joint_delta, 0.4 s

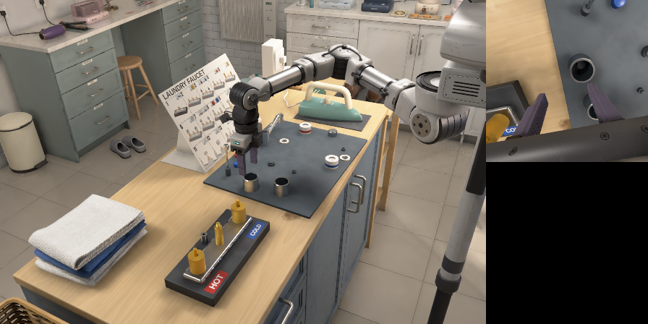R joints 32 98 -90 104 -82 88 69, 708 169 114, 0 0 -100, 5 -100 0, 60. Torso joints 672. Base. Camera 106 1108 838, 46 -70 -54, -85 -52 -5

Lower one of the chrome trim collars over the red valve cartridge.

R534469466499462475458500 B500500500
